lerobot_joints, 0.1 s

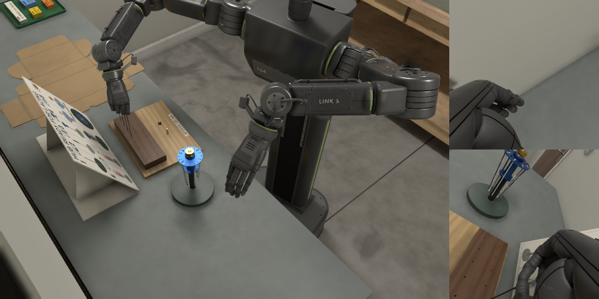R joints 106 87 -116 104 117 -53 -50, 443 -370 155, 0 0 -100, 56 83 0, 0, tips 14 33 90, 16 42 92, 5 37 56, -8 34 50, -18 33 45. L joints 130 43 -116 107 85 -67 64, 546 158 347, 0 0 -100, -100 0 0, 81, tips 13 10 103, 18 -89 104, 3 -90 105, -11 -90 102, -24 -88 86. Torso joints 785. Base. Camera 1061 493 1155, -52 -39 -76, -60 80 0
{"right_j1.pos": 106.3, "right_j2.pos": 86.8, "right_j3.pos": -116.4, "right_j4.pos": 104.2, "right_j5.pos": 116.6, "right_j6.pos": -53.1, "right_j7.pos": -50.4, "right_grip.pos": 0, "right_thumb_x.pos": 13.8, "right_thumb_y.pos": 32.7, "right_thumb_z.pos": 90.5, "right_index_x.pos": 16.1, "right_index_y.pos": 42.1, "right_index_z.pos": 91.6, "right_middle_x.pos": 5.5, "right_middle_y.pos": 36.9, "right_middle_z.pos": 55.6, "right_ring_x.pos": -8.2, "right_ring_y.pos": 33.8, "right_ring_z.pos": 50.5, "right_little_x.pos": -17.8, "right_little_y.pos": 33.3, "right_little_z.pos": 45.5, "left_j1.pos": 130.2, "left_j2.pos": 42.9, "left_j3.pos": -115.6, "left_j4.pos": 106.9, "left_j5.pos": 85.2, "left_j6.pos": -67.0, "left_j7.pos": 64.4, "left_grip.pos": 100, "left_thumb_x.pos": 12.6, "left_thumb_y.pos": 10.3, "left_thumb_z.pos": 103.3, "left_index_x.pos": 17.7, "left_index_y.pos": -89.0, "left_index_z.pos": 104.3, "left_middle_x.pos": 3.3, "left_middle_y.pos": -89.5, "left_middle_z.pos": 105.2, "left_ring_x.pos": -10.5, "left_ring_y.pos": -90.1, "left_ring_z.pos": 102.1, "left_little_x.pos": -23.7, "left_little_y.pos": -87.9, "left_little_z.pos": 85.7, "t1.pos": 785.1, "forward.pos": 0.0, "left.pos": 0.0, "turn_left.pos": 0.0}

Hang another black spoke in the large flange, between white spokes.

{"right_j1.pos": 106.3, "right_j2.pos": 86.8, "right_j3.pos": -116.5, "right_j4.pos": 104.2, "right_j5.pos": 116.7, "right_j6.pos": -53.1, "right_j7.pos": -50.5, "right_grip.pos": 0, "right_thumb_x.pos": 15.8, "right_thumb_y.pos": 36.7, "right_thumb_z.pos": 88.5, "right_index_x.pos": 17.1, "right_index_y.pos": 38.1, "right_index_z.pos": 89.6, "right_middle_x.pos": 5.5, "right_middle_y.pos": 37.9, "right_middle_z.pos": 53.6, "right_ring_x.pos": -8.2, "right_ring_y.pos": 33.9, "right_ring_z.pos": 48.9, "right_little_x.pos": -17.6, "right_little_y.pos": 33.6, "right_little_z.pos": 44.1, "left_j1.pos": 130.2, "left_j2.pos": 42.9, "left_j3.pos": -115.6, "left_j4.pos": 106.9, "left_j5.pos": 85.3, "left_j6.pos": -67.0, "left_j7.pos": 64.4, "left_grip.pos": 100, "left_thumb_x.pos": 12.6, "left_thumb_y.pos": 10.3, "left_thumb_z.pos": 103.3, "left_index_x.pos": 17.7, "left_index_y.pos": -89.0, "left_index_z.pos": 104.3, "left_middle_x.pos": 3.3, "left_middle_y.pos": -89.5, "left_middle_z.pos": 105.2, "left_ring_x.pos": -10.5, "left_ring_y.pos": -90.1, "left_ring_z.pos": 102.1, "left_little_x.pos": -23.7, "left_little_y.pos": -87.9, "left_little_z.pos": 85.7, "t1.pos": 785.1, "forward.pos": 0.0, "left.pos": 0.0, "turn_left.pos": 0.0}
